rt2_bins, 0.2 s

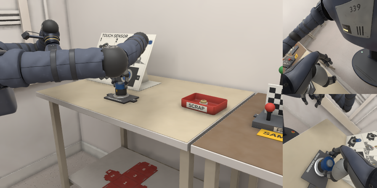R 557 -75 916, -1 0 -100, -29 96 0, 42, tips 15 18 124, 24 75 125, 6 74 125, -10 41 57, -22 41 52. L 295 32 975, 0 -1 -100, 25 97 -1, 39, tips 15 -20 125, 24 -74 126, 6 -74 125, -10 -40 66, -21 -39 60. Base. Camera 30 -1017 1209, 53 79 -30, 82 -57 -3

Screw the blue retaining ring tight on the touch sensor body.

0 128 128 128 127 128 53 183 128 128 128 128 128 128 128 128 128 128 128 128 128 128 128 128 128 128 128 128 128 152 128 128 128 128 128 128 128 128 128 128 128 128 128 128 128 128 128 128
